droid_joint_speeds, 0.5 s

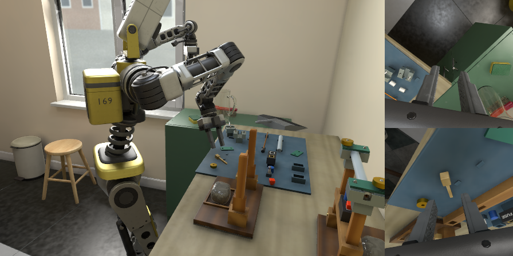R joints 109 -6 -130 97 -76 78 -8, 371 -60 73, 9 -50 -86, 99 17 0, 37. L joints 122 64 -96 99 -72 110 -153, 401 331 331, 0 0 -100, 20 98 0, 29. Torso joints 464. Base. Camera -147 -991 532, 37 86 -34, 92 -39 2

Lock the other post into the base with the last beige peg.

[-0.06, 0.01, 0.02, -0.03, -0.04, 0.01, 0.01, 0.67, 0.00, -0.01, 0.00, -0.01, 0.00, 0.00, 0.00, 0.73, -0.002, 0.000, 0.000, 0.000]
